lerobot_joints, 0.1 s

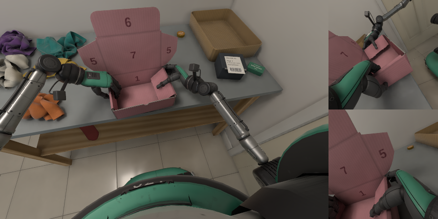R joints 7 22 -13 102 56 -31 37, 542 -95 839, 25 87 -43, 96 -27 3, 96, tips 20 -9 123, 21 105 124, 4 106 125, -12 107 122, -28 104 102. L joints 37 36 -32 93 81 -76 -56, 483 122 826, 1 -10 -99, -11 99 -10, 7, tips 15 -39 122, 21 -60 124, 4 -61 123, -13 -61 122, -28 -62 109. Torso joints 249. Base. Camera 120 -14 1285, 49 -12 -86, -20 -98 2
{"right_j1.pos": 6.9, "right_j2.pos": 22.4, "right_j3.pos": -12.9, "right_j4.pos": 102.4, "right_j5.pos": 55.6, "right_j6.pos": -31.1, "right_j7.pos": 37.0, "right_grip.pos": 100, "right_thumb_x.pos": 19.9, "right_thumb_y.pos": -9.0, "right_thumb_z.pos": 122.8, "right_index_x.pos": 20.9, "right_index_y.pos": 105.4, "right_index_z.pos": 124.2, "right_middle_x.pos": 4.0, "right_middle_y.pos": 106.1, "right_middle_z.pos": 125.4, "right_ring_x.pos": -12.1, "right_ring_y.pos": 106.6, "right_ring_z.pos": 121.6, "right_little_x.pos": -28.0, "right_little_y.pos": 104.2, "right_little_z.pos": 102.3, "left_j1.pos": 36.6, "left_j2.pos": 36.3, "left_j3.pos": -32.3, "left_j4.pos": 93.3, "left_j5.pos": 80.7, "left_j6.pos": -75.9, "left_j7.pos": -56.5, "left_grip.pos": 7, "left_thumb_x.pos": 15.4, "left_thumb_y.pos": -38.6, "left_thumb_z.pos": 121.6, "left_index_x.pos": 20.7, "left_index_y.pos": -59.8, "left_index_z.pos": 123.6, "left_middle_x.pos": 4.3, "left_middle_y.pos": -60.6, "left_middle_z.pos": 123.4, "left_ring_x.pos": -12.9, "left_ring_y.pos": -61.4, "left_ring_z.pos": 122.1, "left_little_x.pos": -27.6, "left_little_y.pos": -62.4, "left_little_z.pos": 109.2, "t1.pos": 249.4, "forward.pos": 0.0, "left.pos": 0.0, "turn_left.pos": 0.0}

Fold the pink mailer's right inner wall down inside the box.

{"right_j1.pos": 6.8, "right_j2.pos": 22.7, "right_j3.pos": -13.7, "right_j4.pos": 101.1, "right_j5.pos": 58.1, "right_j6.pos": -28.9, "right_j7.pos": 34.4, "right_grip.pos": 100, "right_thumb_x.pos": 13.3, "right_thumb_y.pos": -7.5, "right_thumb_z.pos": 122.9, "right_index_x.pos": 20.4, "right_index_y.pos": 106.0, "right_index_z.pos": 123.9, "right_middle_x.pos": 4.1, "right_middle_y.pos": 106.3, "right_middle_z.pos": 125.3, "right_ring_x.pos": -12.1, "right_ring_y.pos": 106.6, "right_ring_z.pos": 121.5, "right_little_x.pos": -28.0, "right_little_y.pos": 104.6, "right_little_z.pos": 102.4, "left_j1.pos": 36.3, "left_j2.pos": 36.2, "left_j3.pos": -31.8, "left_j4.pos": 93.0, "left_j5.pos": 81.6, "left_j6.pos": -75.6, "left_j7.pos": -57.2, "left_grip.pos": 0, "left_thumb_x.pos": 20.3, "left_thumb_y.pos": -68.8, "left_thumb_z.pos": 105.9, "left_index_x.pos": 20.1, "left_index_y.pos": -43.8, "left_index_z.pos": 117.2, "left_middle_x.pos": 4.2, "left_middle_y.pos": -53.2, "left_middle_z.pos": 120.9, "left_ring_x.pos": -11.9, "left_ring_y.pos": -54.4, "left_ring_z.pos": 119.5, "left_little_x.pos": -27.6, "left_little_y.pos": -61.0, "left_little_z.pos": 109.2, "t1.pos": 249.0, "forward.pos": 0.0, "left.pos": 0.0, "turn_left.pos": 0.0}
